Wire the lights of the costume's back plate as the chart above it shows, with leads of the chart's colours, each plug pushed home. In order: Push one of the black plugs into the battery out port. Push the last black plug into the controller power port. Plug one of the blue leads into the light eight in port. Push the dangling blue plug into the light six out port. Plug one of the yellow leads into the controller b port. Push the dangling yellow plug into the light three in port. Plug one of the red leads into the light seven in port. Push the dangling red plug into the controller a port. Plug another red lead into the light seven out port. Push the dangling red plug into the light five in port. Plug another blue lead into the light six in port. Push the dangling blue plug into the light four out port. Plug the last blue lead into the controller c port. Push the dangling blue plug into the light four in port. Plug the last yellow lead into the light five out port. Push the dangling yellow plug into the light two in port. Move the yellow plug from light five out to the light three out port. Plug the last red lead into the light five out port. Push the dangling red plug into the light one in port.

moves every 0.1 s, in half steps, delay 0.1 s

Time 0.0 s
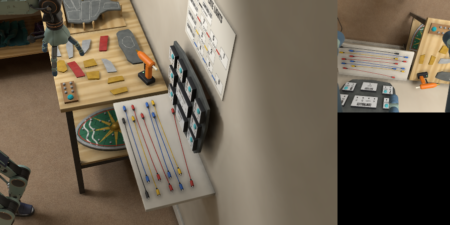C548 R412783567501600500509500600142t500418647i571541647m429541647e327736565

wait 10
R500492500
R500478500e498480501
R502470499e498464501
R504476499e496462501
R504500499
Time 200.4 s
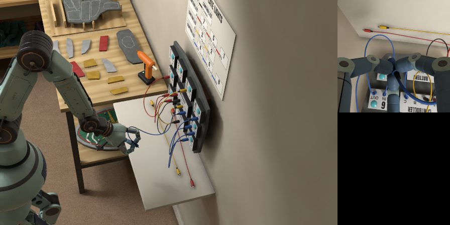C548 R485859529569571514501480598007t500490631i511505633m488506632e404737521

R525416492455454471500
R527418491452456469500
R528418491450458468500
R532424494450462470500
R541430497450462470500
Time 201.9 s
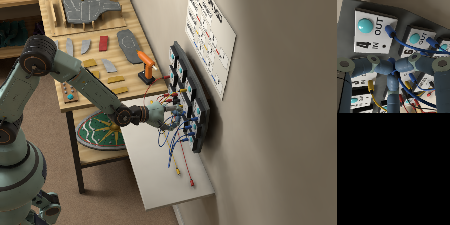C548 R528819534589533533461591514007t500490631i511505632m488506632e410739518

R507500502t500514489i476488478m523488479
hold
hold
R509500503
R520500508
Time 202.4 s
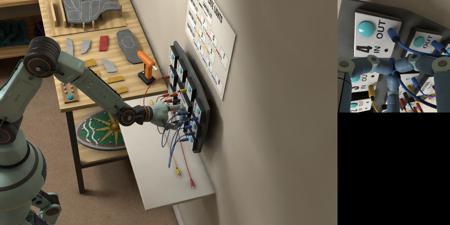C548 R530819535589532533462591514007t500490631i511505633m488506632e412740518

R521500508
R518500504
R516500505
R516500505
R516500505
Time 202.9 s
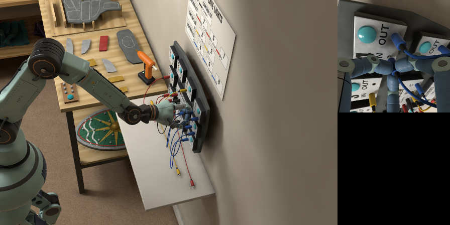C548 R536819536589532533462591514007t500490630i511505633m488506632e415742519

R519500506
R523500507
R524500509
R521502508
hold
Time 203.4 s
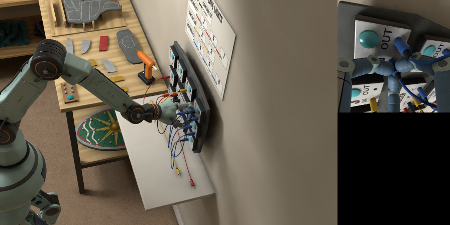C548 R538819537589533533461591514007t500491629i511505633m489507632e417744519

hold
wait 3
R509502503t500512492i477488480m522487482
R503502501t500505496i486493488m513492489
R501502502t500495501i499501497m501499498
R498502501t500489503i506506499m494504500
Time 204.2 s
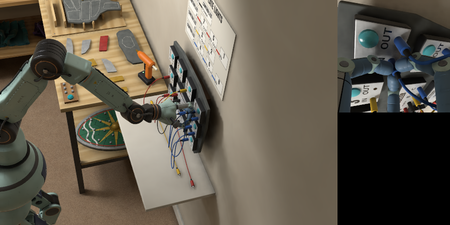C548 R538819537589532533462591514007t500490630i511504633m488506632e416743519

R494500500t500489503i507507500m493505501
R486500496i507507501m493505502
R477500493t500498501i504503501m497502501
R465500488501500502500t500498500m498501500
R446498484
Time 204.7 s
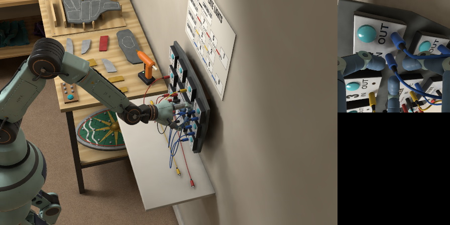C548 R534819536589532533461591514027t500479633i519511632m481511633e415742519

R430500481502504506500
R412502474508512512500
R398504472513520519500
R394506474519526525500
R393510481527532531500
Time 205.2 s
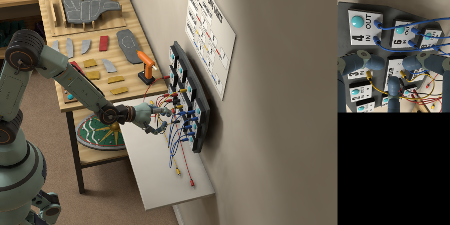C548 R511820529588540526454585525028t500478632i519511632m481511632e399734518

R403524505528530533500
R413538535528524535500
R429548559527518537500
R441552576527516537500
R452556585525514538500
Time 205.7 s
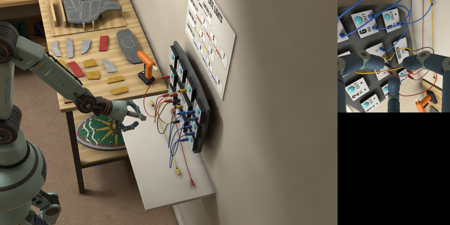C548 R487830536578560519441558556028t500477632i519511632m481511632e380729520

R462554588523514539500
R465556592519514538500
R465556592516514537500
R464556594514516535500
R464556594511516534500
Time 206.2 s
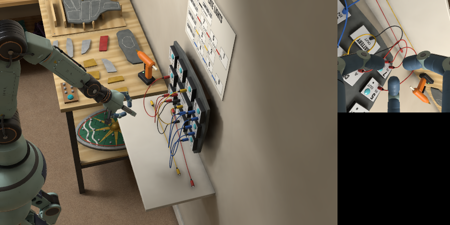C548 R476845559557579522437524573028t500477632i519511632m481511632e386730524

R462558597507518534500
R460558597502520533500
R460556595501522529500
R461556593501524527500
R464556590499524528500
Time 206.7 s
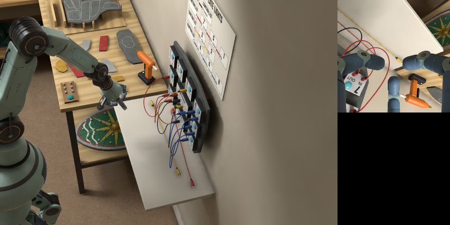C548 R466860584535592517448504585028t500477632i519511632m481511632e398736537

R465558592497526528500
R466556593496530527500
R468556588495532523500
R472564587495534523500
R481570584495538523500
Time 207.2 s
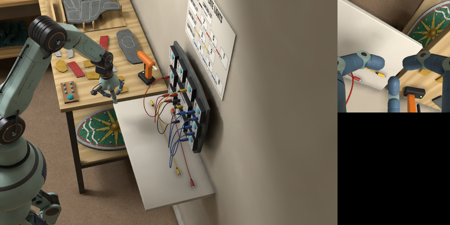C548 R456876609515599505474499597028t500477632i519511632m481511632e408749558

R500578571494542521500
R519584559495544516500
R548580543497542511500
R573568529502538506500
R592550524504528501500
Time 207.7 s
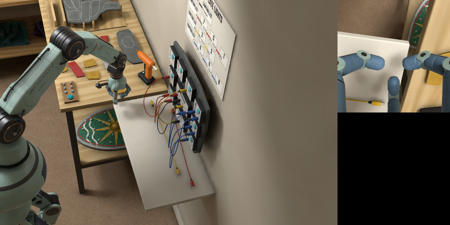C548 R461897625499600497513503599028t500477632i519511632m481511632e419774576

R600532524507514496500
R593516520
R580506518503502497500
R564502515
R546502510
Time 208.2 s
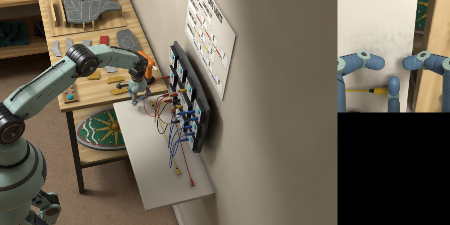C548 R484903631500600500524500597028t500477632i519511632m481511632e430796578

R525500506
hold
hold
hold
R521502493500498500500
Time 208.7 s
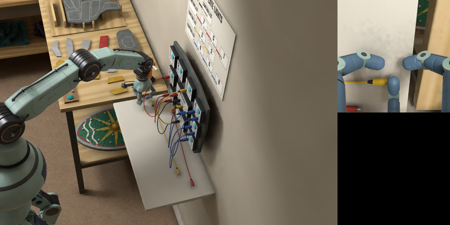C548 R488903633500600501524499597028t500477632i519511632m481511632e432802579

R544504486
R555512482500498500500
R549516484
R530522490
R513526496
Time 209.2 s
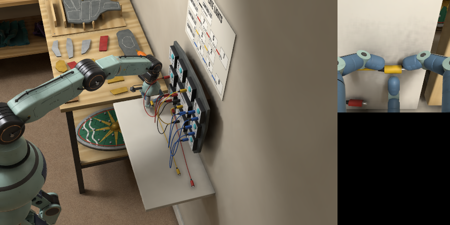C548 R499906629500600501522500598028t500477632i519511632m481511632e436813576

R502518499
R501506502
hold
Rt500505501i496498501m504498501
hold
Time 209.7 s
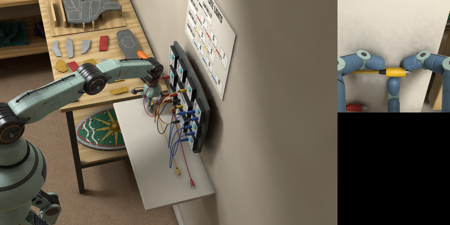C548 R500908629500600501522499598028t500478632i519511632m481511632e437818576

Rt500505500
Rt500504500i496497500m504497500
Rt500504500i496497500m504497500
Ri496498500m501500500
Rt500500499i498500499m502499499
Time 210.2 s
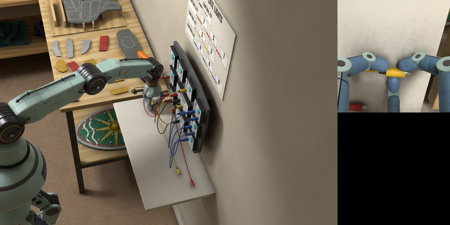C548 R500908629501600501522499598016t500484633i514507633m485508633e437818576

Rt500501498i496499497m505497497
hold
Rt500503498
Rt500503499
R497502499m505497498
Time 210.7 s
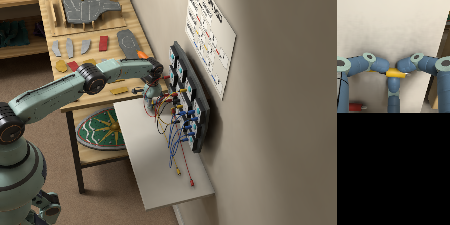C548 R500908629501600501522499598014t500485632i513507632m486508632e437818576

hold
hold
R478498505
R454492509
R430492504t500501499i497500499
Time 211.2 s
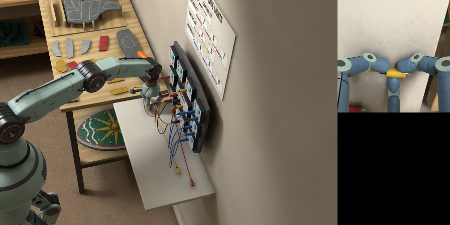C548 R497908630500600501522499597014t500485632i512507631m486508633e436815576

R416496494t500502499m505496497
R408498482t500501499
R409498473t500502499
R410498469
R415500465m505496496
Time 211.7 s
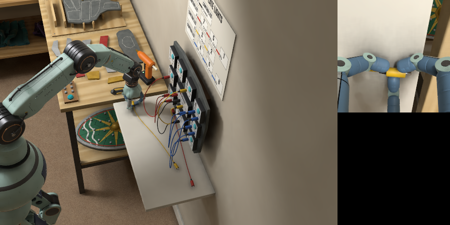C548 R474907626501600501522499597014t500485632i512506632m486508633e429791577

R427500463
R441500467i498501500m504496497
R458504476t500501499i499501500
R471508482m503497498
R484504490506500504500t500501500i499500500m501499500
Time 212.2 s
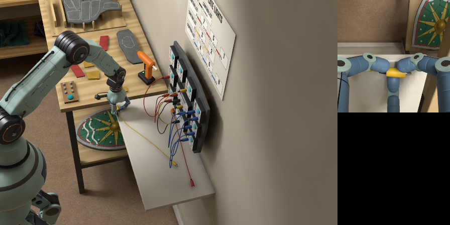C548 R458908617501600501522499598014t500484632i512507632m486508632e423778576

R495502497516500505500t500499500i501500500m499501500
R500500500528500508500t500497500i503502500m498502500
R501500497537500511500
R501502497540500512500
R501502497542500512500m499500500
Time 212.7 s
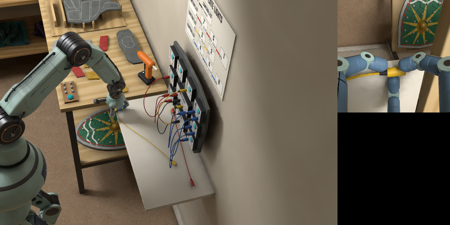C548 R456908617494597523523479595019t500482632i515508632m484509632e426775570

R502502499544498513500m498500500
R502502499546498512500
R500504500555498513500
R501504502564498517500
R504502501564500517500m498500502
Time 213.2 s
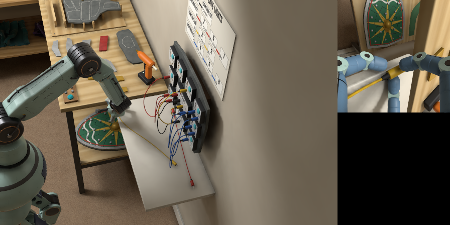C548 R456908618483577562526443578021t500481632i515509632m484510631e436780561

R504502501558500515500t500502500i498499500m499500502
R500502500537500509500t500505500i496498500m503498501
R500500500516500503500
Rt500504500i496498500m504497500
Rt500504500i496498500m504497500
